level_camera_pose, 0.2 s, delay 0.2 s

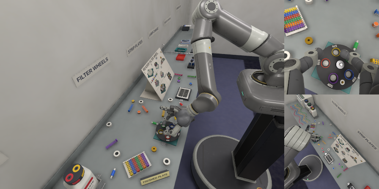R 72 644 498, -68 73 8, 5 -5 100, 40, tips 0 -32 176, 30 123 158, 0 31 178, -30 123 158. Camera 744, -6 62 78, 100 9 0
R518661375432573508505495600040t500500500i500500500m500500500r500500500

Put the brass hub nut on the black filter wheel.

R514662371439578488475496597040i500501499r500501499
